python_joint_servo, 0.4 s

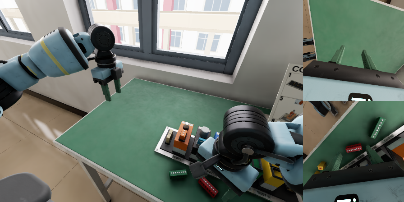R joints 121 23 -88 113 -90 92 -62, 426 -49 49, -1 1 -100, 47 88 0, 74. L joints 124 55 -76 91 91 -106 -55, 550 359 147, 1 0 -100, 100 -1 1, 53. Torso joints 323. Base. Camera 219 37 438, 73 34 -60, 42 -91 0
right.servo_j([2.104, 0.408, -1.530, 1.969, -1.579, 1.602, -1.087])
right.gripper.move(0.074)
left.servo_j([2.172, 0.960, -1.319, 1.583, 1.589, -1.845, -0.952])
left.gripper.move(0.053)
torso.move(0.323)
base.move(0.000, 0.000, 0.000)

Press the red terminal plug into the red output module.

right.servo_j([2.064, 0.410, -1.560, 1.966, -1.630, 1.573, -1.091])
